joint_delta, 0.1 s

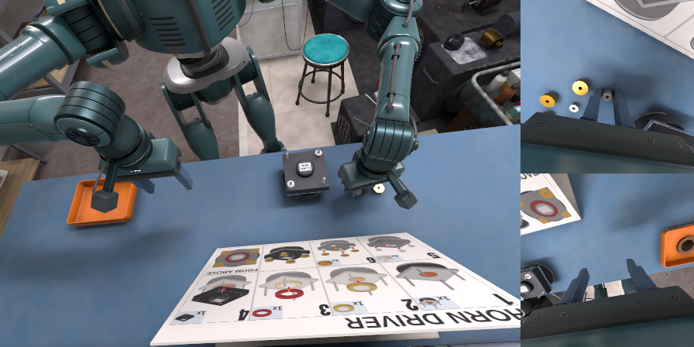R joints 103 47 -92 109 -79 95 -97, 426 -189 164, 0 -1 -100, -36 -93 1, 68. L joints 77 30 -82 71 79 -89 30, 561 183 15, -1 0 -100, -19 -98 0, 23. Torso joints 379. Base. Camera 705 -56 587, -45 8 -89, 41 90 -13

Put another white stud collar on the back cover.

L500500500500500500500485 B500500500
